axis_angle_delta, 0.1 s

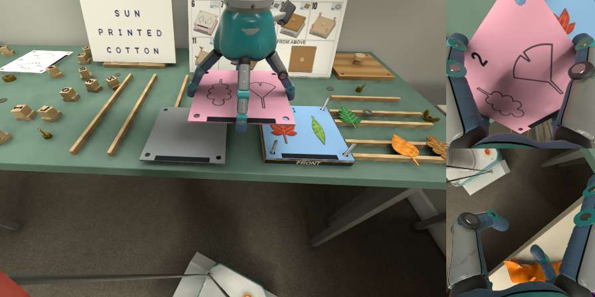R 293 -342 928, 0 0 -100, 32 -95 0, 46, tips 0 -29 111, 97 0 108, 0 30 111, -95 0 110. L 405 121 894, 0 0 -100, 38 -93 0, 126, tips 0 85 116, 85 0 115, 0 -85 115, -85 0 115. Base. Head 25 50. Camera 146 33 1075, 58 27 -77, 42 -91 0

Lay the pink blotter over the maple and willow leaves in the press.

right position: 0.0 0.0 0.0; gripper: 4.6; thumb: 0.0 -0.1 0.0; index: -0.1 0.0 0.0; middle: 0.0 0.0 0.0; ring: -0.1 0.0 -0.1
left position: 2.1 -4.8 0.0; rotation: -0.58 -0.80 -0.15 0.3; thumb: 0.0 -0.3 0.2; index: -0.4 0.0 0.2; middle: 0.0 0.4 0.2; ring: 0.4 0.0 0.2
base: 0.0 0.0 0.0
head: -0.1 0.0
